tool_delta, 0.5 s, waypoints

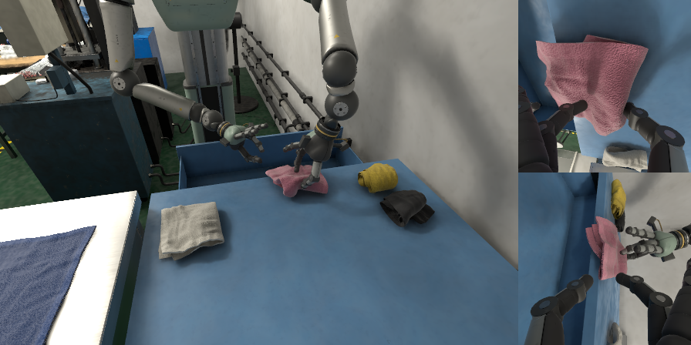R -11 506 740, 73 21 -65, 15 -98 -15, 30, tips 0 -25 145, 23 102 129, 0 23 146, -23 103 129. L 112 484 595, -33 94 3, 21 11 -97, 46, tips 0 33 145, 23 -101 130, 0 -31 146, -23 -102 129. Base. Camera 1378, -1 62 78, 100 2 0

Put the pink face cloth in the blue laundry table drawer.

R500500500t500500500i500501499m500500500r500500500 L493502468500500500499t500499500i500499499m500501500r500500500
